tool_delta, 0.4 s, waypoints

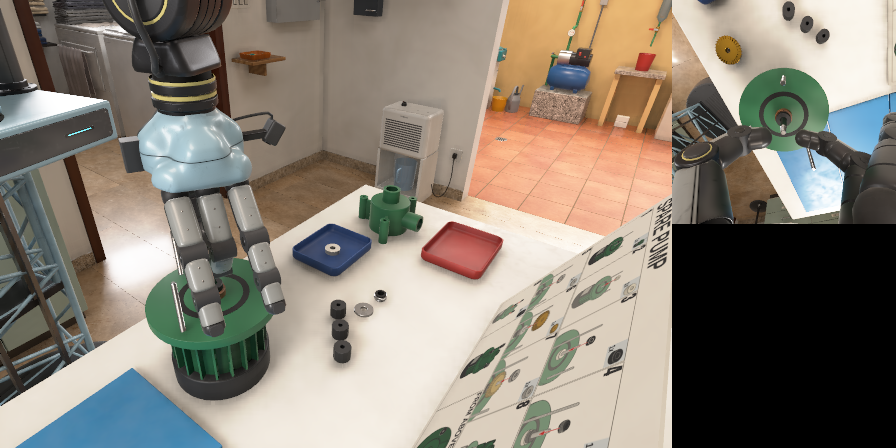R -142 287 405, -1 100 1, 52 1 -86, 28, tips 0 -27 158, 30 124 157, 0 24 160, -30 124 157. Base. Camera 467, 2 51 86, 100 -3 0

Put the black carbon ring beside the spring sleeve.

R501501542500500500501t500499500m500500500r500500500 B500500500
